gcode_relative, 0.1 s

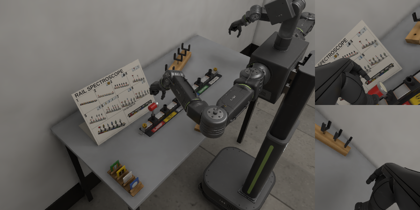R 438 -392 210, 0 0 -100, 100 0 0, 29, tips 12 11 104, 12 68 106, 5 36 62, -9 34 55, -18 33 50. L 438 388 212, 1 0 -100, -100 0 -1, 21, tips 13 -16 105, 13 -63 106, 5 -37 62, -8 -34 55, -18 -33 50. Base. Camera -187 1128 1113, 46 -54 -71, -76 -65 -1

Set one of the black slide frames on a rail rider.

T1 G91 G1 X0.0 Y0.0 Z0.0 A0.0 B0.0 C0.0 S28.8
T2 G91 G1 X0.0 Y0.0 Z0.0 A0.0 B0.0 C0.0 S21.2
M100 (base) -3.3 -7.3 -0.8
